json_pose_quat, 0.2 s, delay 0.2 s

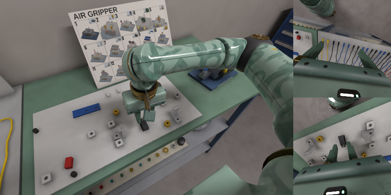R 389 -155 923, 1 0 -100, 12 99 0, 29. L 268 411 1123, 0 0 -100, 0 100 0, 110. Base. Head -29 49. Camera 156 -37 1317, 58 -32 -75, -48 -88 0
{"right": {"position": [0.389, -0.155, 0.923], "rotation": [0.003, 0.061, 0.998, 0.002], "gripper": 0.029}, "left": {"position": [0.268, 0.411, 1.123], "rotation": [0.001, 0.000, 1.000, 0.002], "gripper": 0.110}, "base": [0.000, 0.000, 0.000], "head": [-0.498, 0.850]}

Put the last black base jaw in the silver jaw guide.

{"right": {"position": [0.389, -0.155, 0.921], "rotation": [0.002, 0.061, 0.998, 0.001]}}
